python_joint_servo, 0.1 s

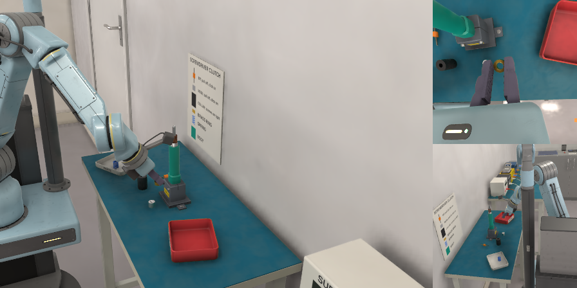R joints -53 19 -16 114 48 48 68, 378 393 119, -5 61 -79, 100 6 -2, 17. Torso joints 319. Base. Camera 1323 72 669, -81 42 -41, 44 90 3
arm.servo_j([-0.925, 0.333, -0.277, 1.996, 0.840, 0.842, 1.179])
arm.gripper.move(0.017)
torso.move(0.319)
base.move(0.000, 0.000, 0.000)

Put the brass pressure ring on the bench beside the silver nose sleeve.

arm.servo_j([-0.904, 0.420, -0.270, 2.037, 1.033, 0.765, 1.029])
arm.gripper.move(0.000)
torso.move(0.320)
